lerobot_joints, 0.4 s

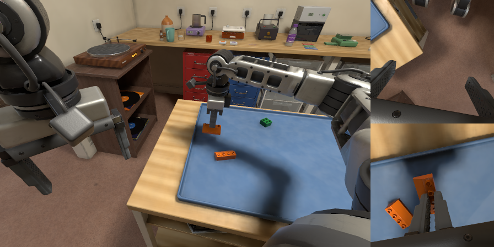R joints 68 67 -67 94 -98 93 -21, 447 -382 857, 1 0 -100, 73 -69 1, 8. L joints 98 13 -76 105 -78 103 -86, 342 -9 997, 0 0 -100, 0 100 0, 110. Torso joints 339. Base. Camera 112 -47 1224, 65 -43 -62, -55 -84 0
{"right_j1.pos": 68.5, "right_j2.pos": 66.7, "right_j3.pos": -67.1, "right_j4.pos": 94.3, "right_j5.pos": -98.5, "right_j6.pos": 93.4, "right_j7.pos": -20.9, "right_grip.pos": 8, "left_j1.pos": 98.0, "left_j2.pos": 13.3, "left_j3.pos": -76.4, "left_j4.pos": 104.8, "left_j5.pos": -78.3, "left_j6.pos": 102.7, "left_j7.pos": -86.3, "left_grip.pos": 100, "t1.pos": 339.2, "forward.pos": 0.0, "left.pos": 0.0, "turn_left.pos": 0.0}

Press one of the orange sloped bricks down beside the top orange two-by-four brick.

{"right_j1.pos": 64.1, "right_j2.pos": 86.4, "right_j3.pos": -64.8, "right_j4.pos": 107.0, "right_j5.pos": -92.0, "right_j6.pos": 89.8, "right_j7.pos": -10.5, "right_grip.pos": 0, "left_j1.pos": 98.0, "left_j2.pos": 13.3, "left_j3.pos": -76.4, "left_j4.pos": 104.8, "left_j5.pos": -78.3, "left_j6.pos": 102.7, "left_j7.pos": -86.3, "left_grip.pos": 100, "t1.pos": 339.2, "forward.pos": 0.0, "left.pos": -0.1, "turn_left.pos": 0.0}
